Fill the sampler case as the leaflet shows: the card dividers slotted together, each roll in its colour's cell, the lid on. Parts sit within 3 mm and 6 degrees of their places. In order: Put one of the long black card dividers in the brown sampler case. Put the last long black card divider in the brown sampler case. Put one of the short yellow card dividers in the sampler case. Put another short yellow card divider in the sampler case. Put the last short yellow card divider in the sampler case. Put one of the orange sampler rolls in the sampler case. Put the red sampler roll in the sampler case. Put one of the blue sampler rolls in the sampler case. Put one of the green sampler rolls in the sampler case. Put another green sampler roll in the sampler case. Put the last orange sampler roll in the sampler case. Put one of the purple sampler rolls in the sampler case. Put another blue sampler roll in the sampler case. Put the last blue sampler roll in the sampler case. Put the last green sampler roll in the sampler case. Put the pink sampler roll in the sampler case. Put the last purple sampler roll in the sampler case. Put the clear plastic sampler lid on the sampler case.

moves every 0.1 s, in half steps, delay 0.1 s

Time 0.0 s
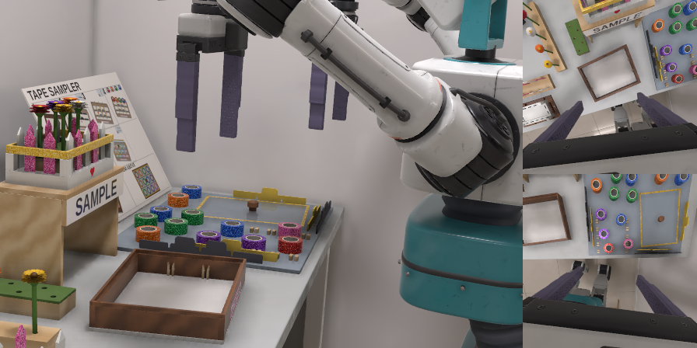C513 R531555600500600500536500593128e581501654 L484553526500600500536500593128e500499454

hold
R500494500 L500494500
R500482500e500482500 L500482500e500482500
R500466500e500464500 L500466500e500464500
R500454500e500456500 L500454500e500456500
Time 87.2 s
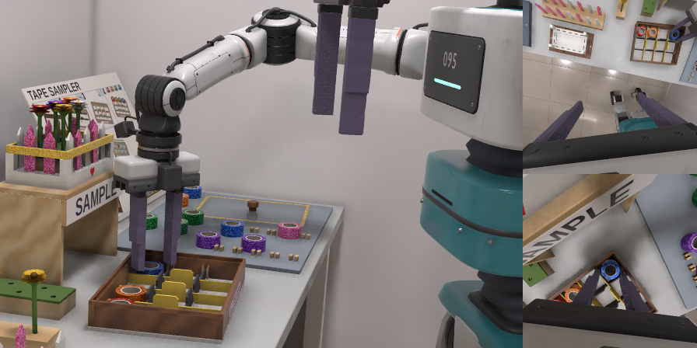C513 R463609553500600500577500563046e506519610 L523535471500600500486500599128e566481411

R500496500
R500478500
R500458506
R501456535500492500500
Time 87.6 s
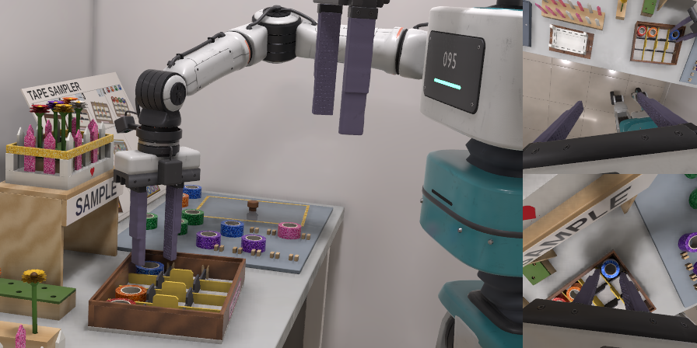C513 R463604553500600500577500563046e507517612 L522535471500600500486500599128e566481411

R502464567500484500500
R501474591500480500500
R502484600501478498510e534488567
R504492600501478498500
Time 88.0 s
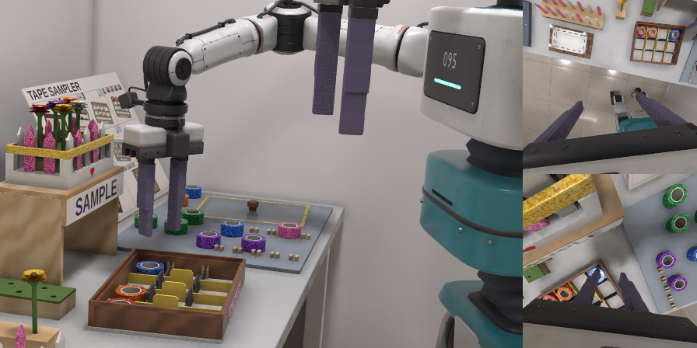C513 R464598571500600500567500574046e513514626 L522535471500600500486500599128e566482411

R502496600501478498500
R501502601502478501500
R503508602502478501500
R503514602501476498500
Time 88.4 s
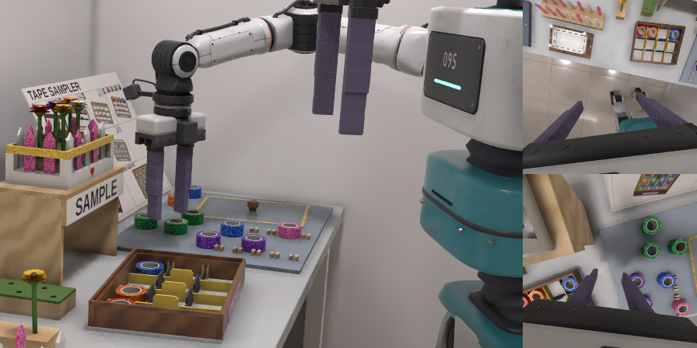C513 R465598593499600500554500584056e522516639 L522535471500600500486500599128e566482411

R500516601501478498500e540506541
R502518595502480501500e536506535
R502516584502480501500e531510529
R502514565500484500500e521506519
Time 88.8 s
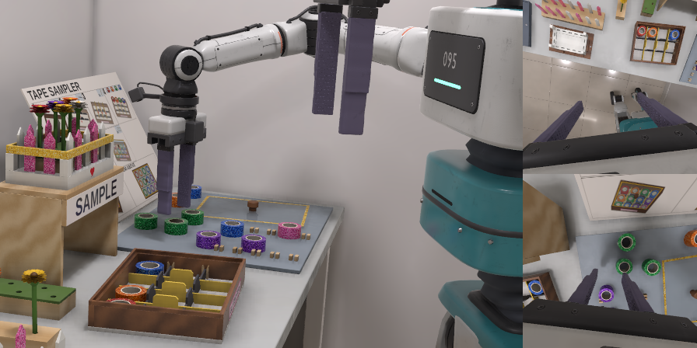C513 R465602614500600500539500592056e530518647 L523535471500600500486500599128e566481411

R500510543500490500500
R500504522
hold
hold
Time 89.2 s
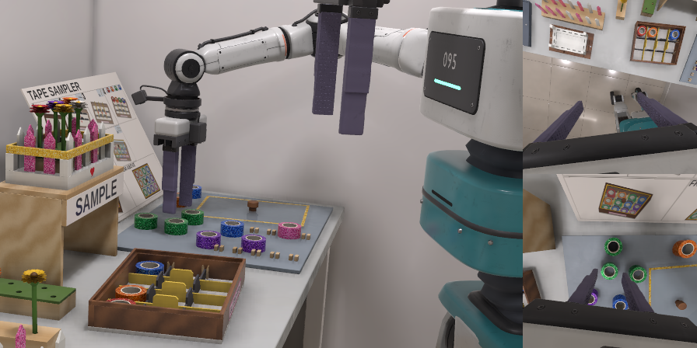C513 R465603620500600500535500594056e533518649 L522535471500600500486500599128e566482411

hold
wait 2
R499500497
hold
hold
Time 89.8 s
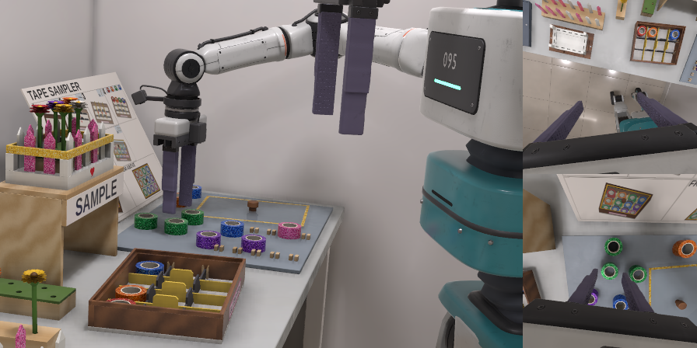C513 R465603619500600500535500594056e532518649 L522535471500600500486500599128e566482411

hold
R500514500
R500528500
R500532500
R500526500
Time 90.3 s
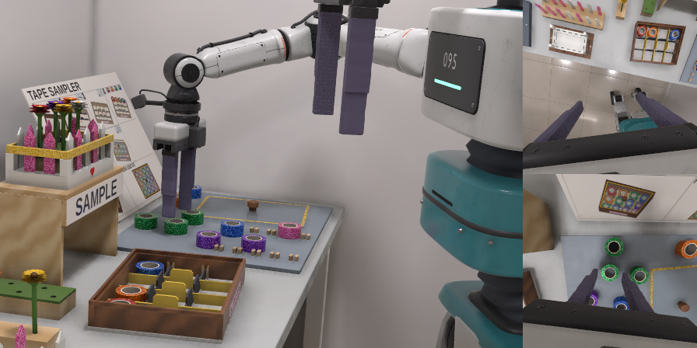C513 R465607619500600500535500594056e531520648 L522535471500600500486500599128e566482411

R500514500
hold
hold
R500500500500500500480
hold
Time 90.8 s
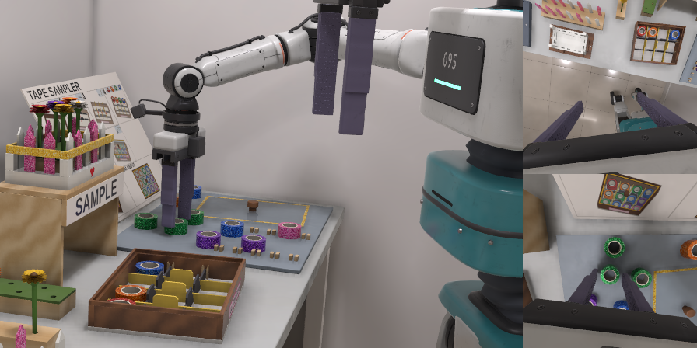C513 R465610619500600500535500594056e531520648 L522535471500600500486500599128e566482411

hold
hold
R500496500
R500476500
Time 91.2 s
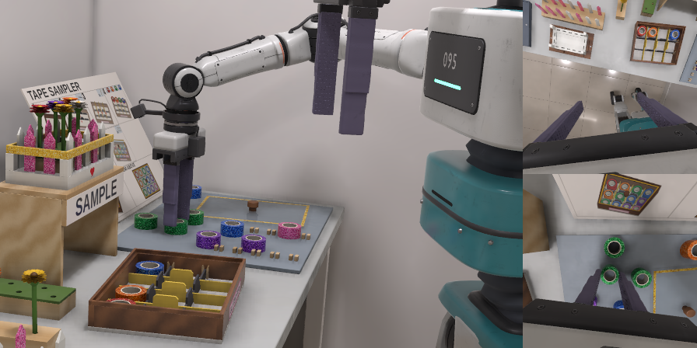C513 R465610619500600500535500594042e531520648 L522535471500600500486500599128e566482411

R500452496500500500494
R499440476500498500500
R497440452501494498500
R496458423501492498500
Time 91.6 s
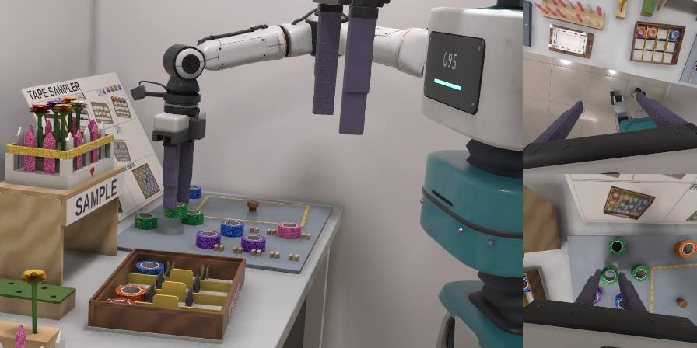C513 R465598614500600500533500594042e531517647 L523535471500600500486500599128e566482411

R495476403500492500500e460480461
R496488395500490500500
R494490395500490500500
R494496393498490499500
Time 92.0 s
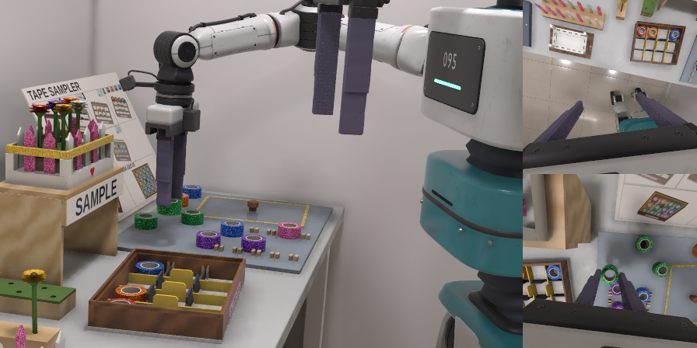C513 R463594592500600501527499596042e521514638 L523535471500600500486500599128e566481411

R494500393498490499500e456492438
R494504395500490500500
R494508395499490502500
R494512393497490501500
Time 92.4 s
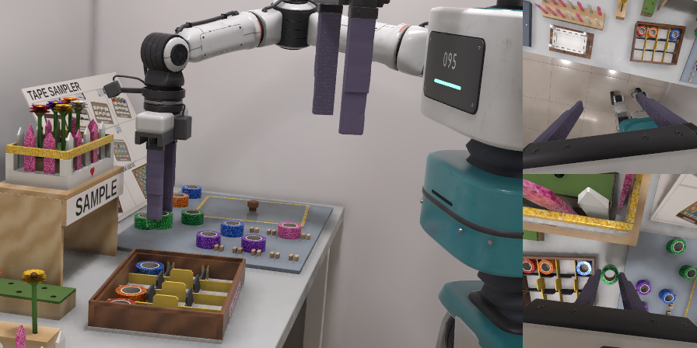C513 R462595569500600501519499598042e512513623 L522535471500600500486500599128e566481411

R494516395497490501500
R494518399500490500500e472506418
R493516407499490502500
R495510429499492502500
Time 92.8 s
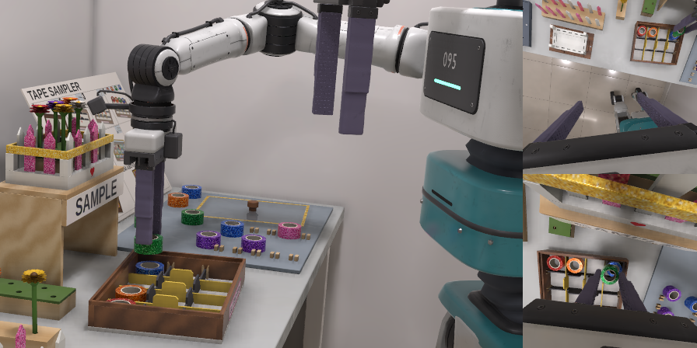C513 R461598547500600501512499599042e505516605 L522535471500600500486500599128e566481411

R498508454
R498504478
hold
hold
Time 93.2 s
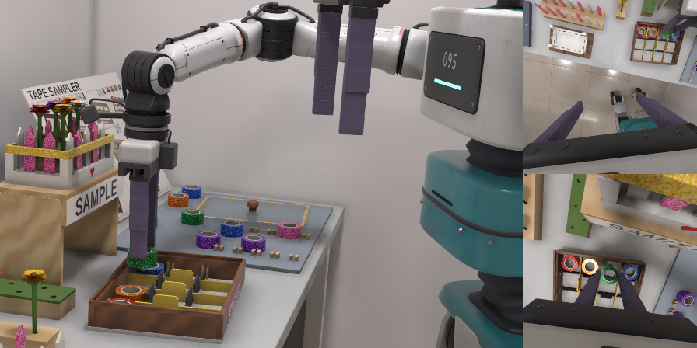C513 R460599540500600500510500599042e504517600 L522535471500600500486500599128e566481411

hold
hold
hold
R499500502
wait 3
R499514502500498500500
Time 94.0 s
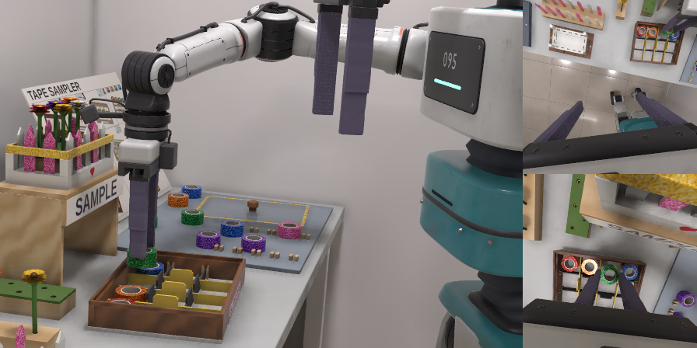C513 R460599541500600500510500599042e504517600 L522535471500600500486500599128e566482411

R499530502
R499536502
R500532500
R500526500
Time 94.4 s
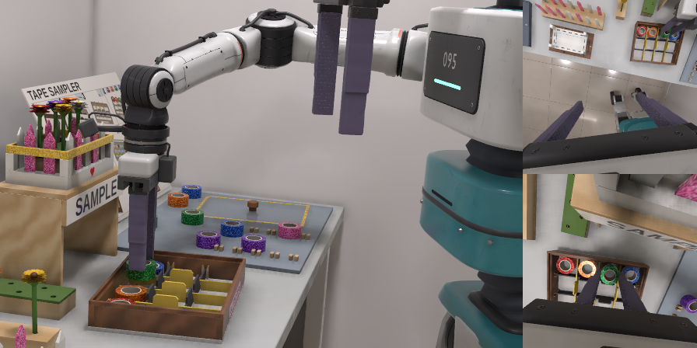C513 R460606541500600500509500600042e504521599 L522535471500600500486500599128e566482411

R500520500500500500510
R500512500500500500505
hold
hold
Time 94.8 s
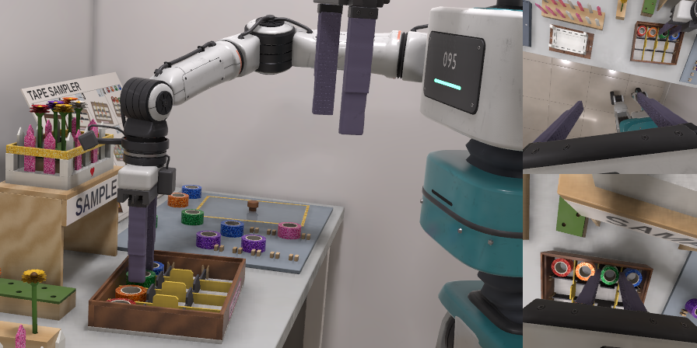C513 R460609541500600500509500600052e503522599 L522535471500600500486500599128e566482411

R501496498
R500478500
R502458505e503470510
R505454532
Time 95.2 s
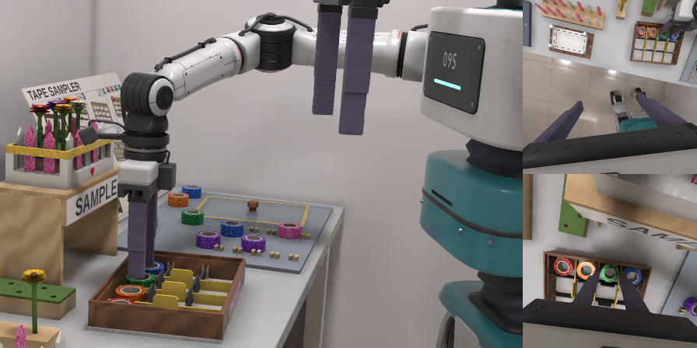C513 R460605541500600500509500600047e504519600 L522535471500600500486500599128e566482411

R506460562
R508474585
R508484595500500500510
R509488598e533490581
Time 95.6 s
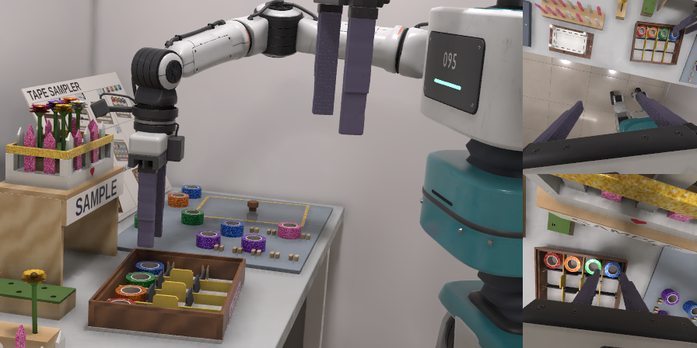C513 R462598558499600500509500600047e508516616 L522535471500600500486500599128e566482411

R507490599501500498500e536490574
R502494600e535498565
R498500600e535502559
R489502599e532502549
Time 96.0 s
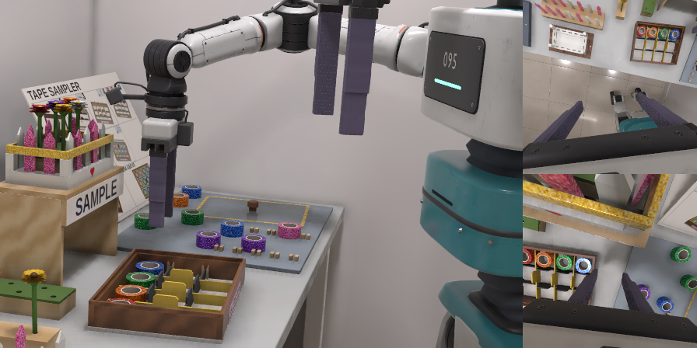C513 R463597580500600500509500600057e516515631 L522535471500600500486500599128e566482411

R484504597e531502542
R478508595
R474514595
R470518594
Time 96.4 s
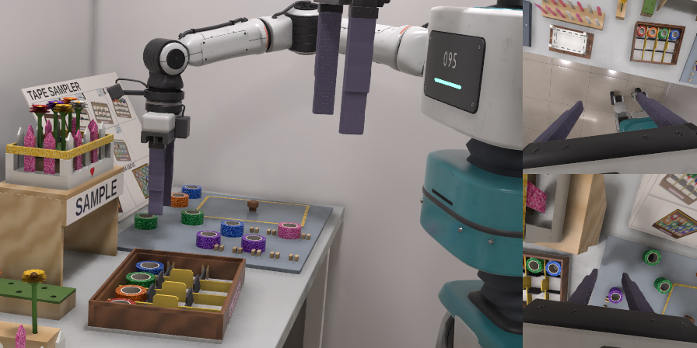C513 R458598601500600500509500600057e522516638 L523535471500600500486500599128e566481411

R468518593
R467516586
R470516576
R478512558e499506497
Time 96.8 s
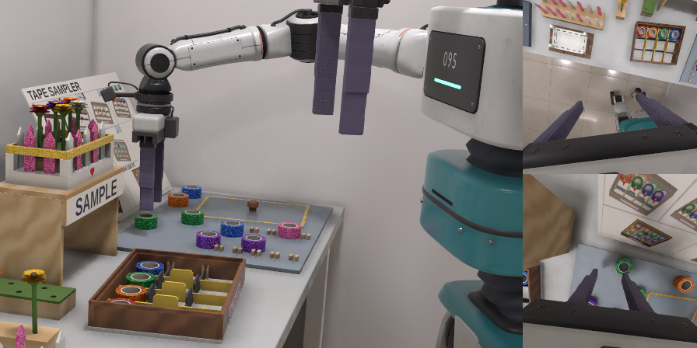C513 R452602620501600500509500600057e522520639 L522535471500600500486500599128e566481411

R485508539e498498495
R493504519e497498497
hold
hold
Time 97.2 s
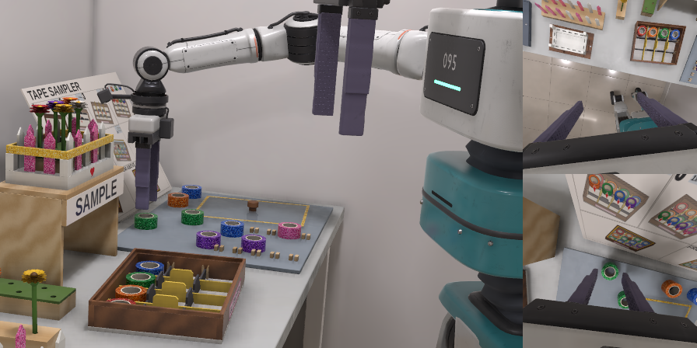C513 R450603625500600500509500600057e522520639 L522535471500600500486500599128e566481411

R500500500
R500502500
R500514500
R500528500499500502500
R500530500
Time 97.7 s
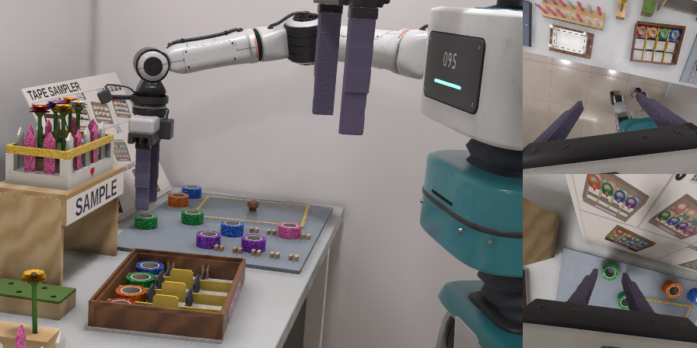C513 R450605625500600500509500600057e522522639 L523535471500600500486500599128e566481411

R500526500
R500514500
hold
hold
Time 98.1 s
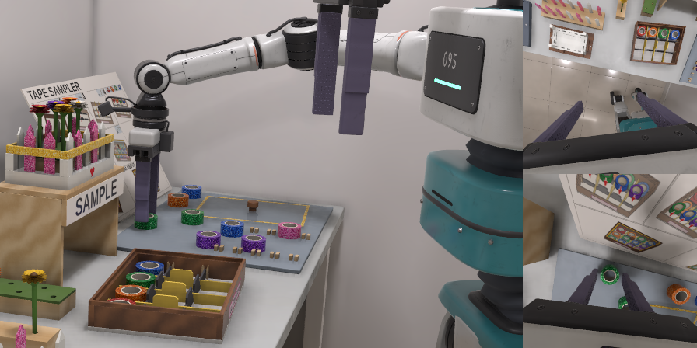C513 R450610625500600500509500600057e521523639 L522535471500600500486500599128e566481411

R500500500500500500480
hold
hold
hold
hold
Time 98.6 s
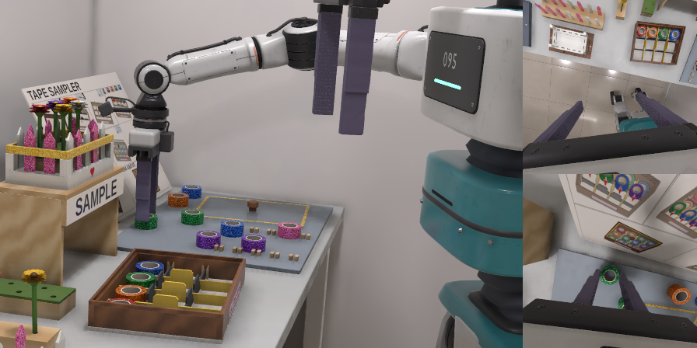C513 R450610625500600500509500600043e521523639 L522535471500600500486500599128e566481411

hold
R500496500
R500476500500500500494
R501452496
R511438478
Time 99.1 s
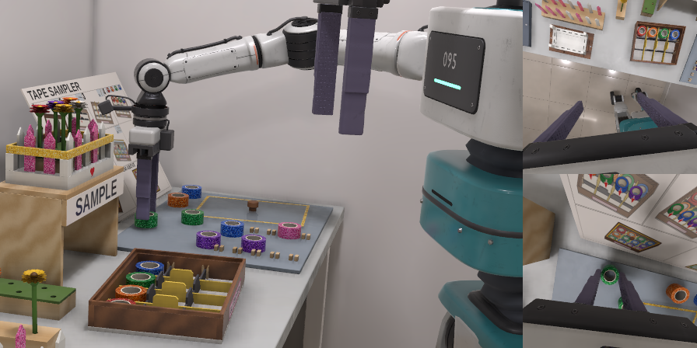C513 R450606625499600500509500600042e522521639 L522535471500600500486500599128e566481411

R521438457
R532458429e507470505
R541478411e504478501
R545488402e496486494
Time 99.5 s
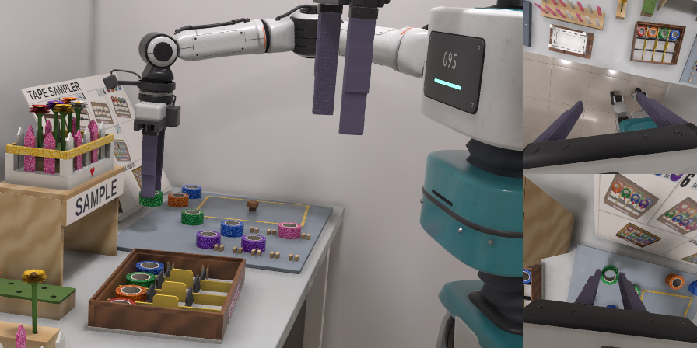C513 R455596613499600500509500600042e524515641 L523535471500600500486500599128e566481411

R545488402
R541490400
R537492399
R534498397
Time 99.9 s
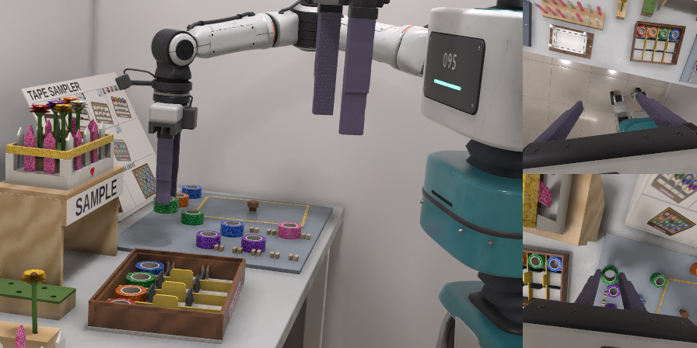C513 R464593592499600500510500600042e521514638 L523535471500600500486500599128e566482411

R530500396e465490452
R526502394e463488445
R520504394e462496438
R514510392e461502429
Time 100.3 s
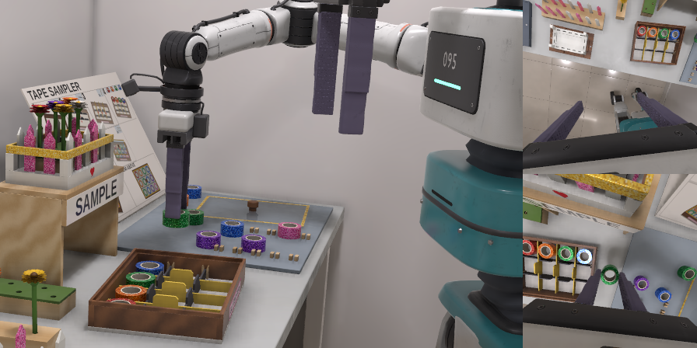C513 R470593569500600501510500600042e513512626 L522535471500600500486500599128e566481411

R510512392e463504423
R507514393e467506419
R505516394e471508414
R503516398e477514416
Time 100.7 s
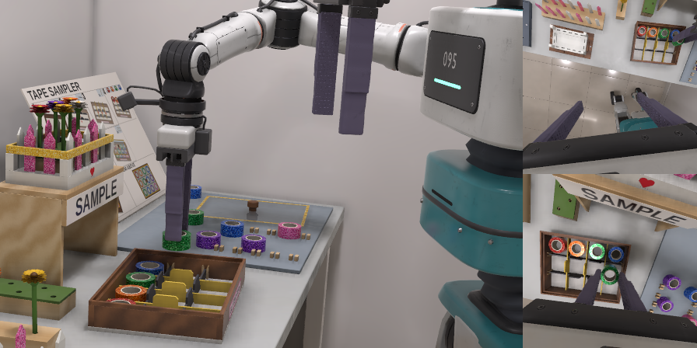C513 R472596545500600501509499600042e506513607 L522535471500600500486500599128e566481411

R505514405e483510416
R502512428
R501508453
R501502477
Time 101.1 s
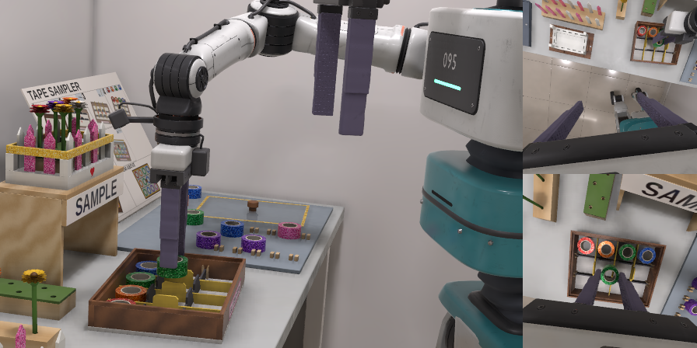C513 R473599527500600500509500600042e503515593 L522535471500600500486500599128e566482411

hold
hold
hold
R500514500
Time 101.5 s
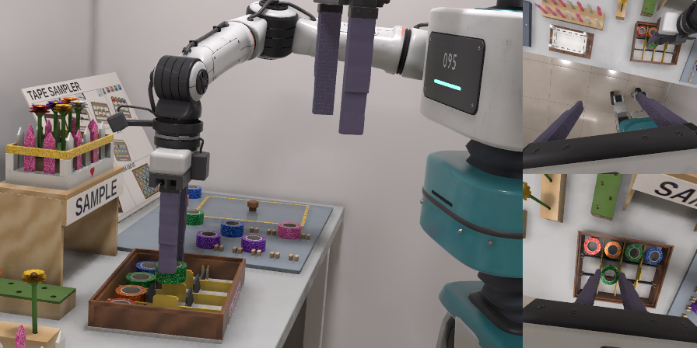C513 R473599525499600500509500600042e503515592 L522535471500600500486500599128e566482411

R498526499501502498500
R498530499
R501526498
R501520498
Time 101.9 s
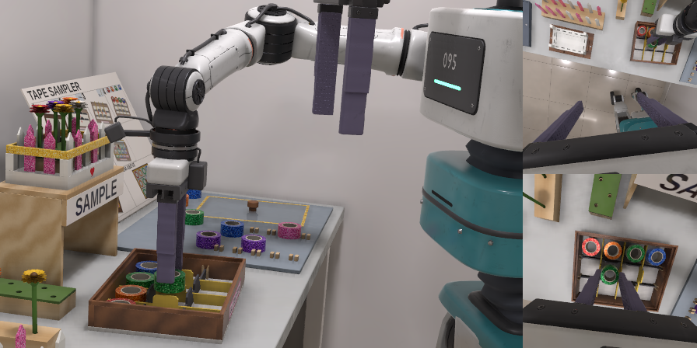C513 R473604525501600500510500599042e503519591 L522535471500600500486500599128e566482411

R500516500500500500510
R499510502500500500505
hold
hold
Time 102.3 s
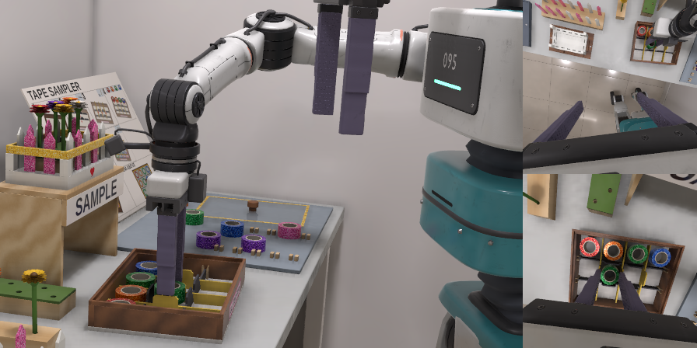C513 R473607525500600500510500599042e503520591 L522535471500600500486500599128e566482411

hold
hold
R500496500
R500476504
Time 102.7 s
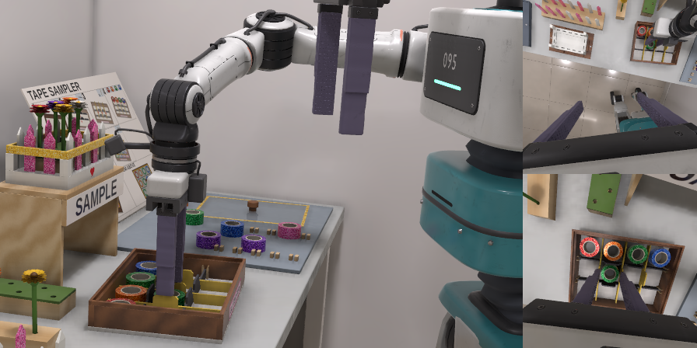C513 R473607525500600500510500599047e503520591 L522535471500600500486500599128e566482411

R499458513
R496460548500496500500
R493476585500494500500e511480577
R489486605500494500500e517482588
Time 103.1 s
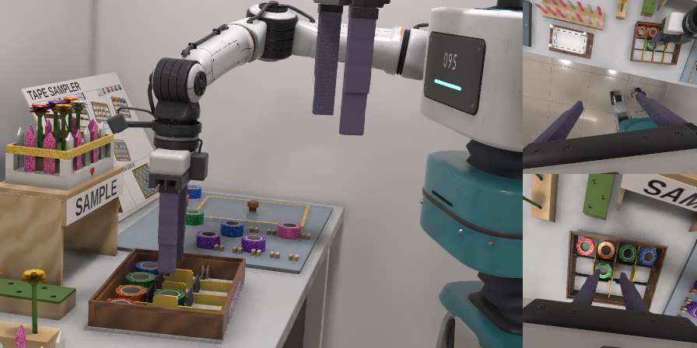C513 R472599535500600500508500600047e504516601 L522535471500600500486500599128e566482411

R490488608500494500500e522484586
R493488607501494498500
R491488606501496498500
R490492608501496498500
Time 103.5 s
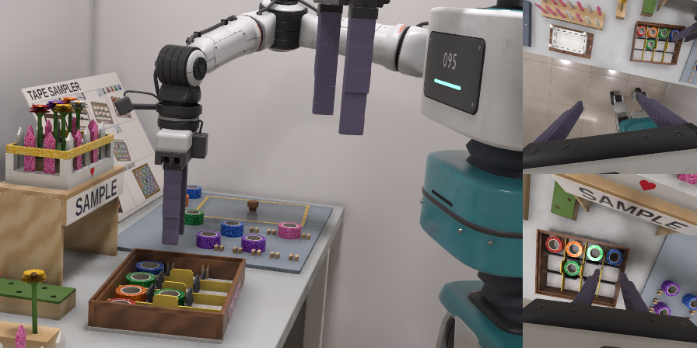C513 R470597558500600499504501600047e510514620 L523535471500600500486500599128e566482411

R490492608503494499510
R490492608502494501500e541496565
R490494608500494500500e544494562
R492498609501494498500
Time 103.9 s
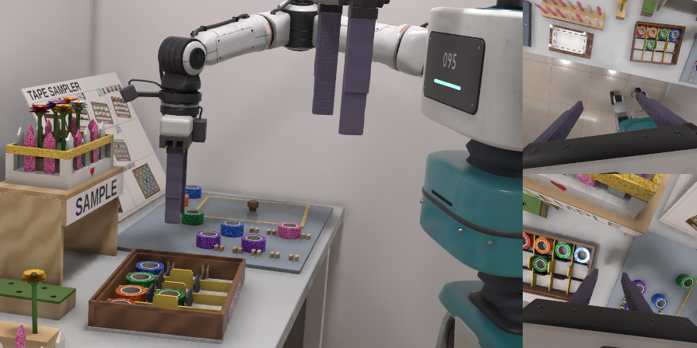C513 R468595582500600499499501600057e520513635 L522535471500600500486500599128e566482411

R490500608503496499500
R490502608502496501500
R490504608500494500500
R490506608500494500500
